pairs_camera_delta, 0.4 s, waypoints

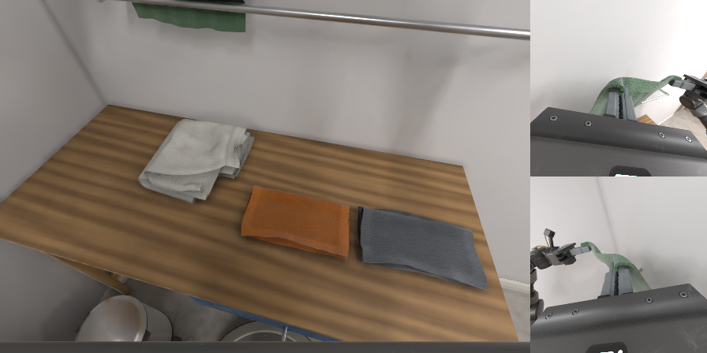R -108 -391 145, -72 -54 44, 70 -55 46, 3. L -330 -431 177, 77 -49 41, 64 59 -49, 3. Base. Head 0 52. Camera 1419, 0 -61 -79

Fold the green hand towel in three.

R: position x=-1 y=+0 z=+0 rotation rx=+0.1 ry=-0.1 rz=+0.0 grip=-1 | L: position x=-1 y=-1 z=+0 rotation rx=+0.0 ry=-0.2 rz=-0.3 grip=-2 | base forward=+0 left=+0 turn_left=+0.0
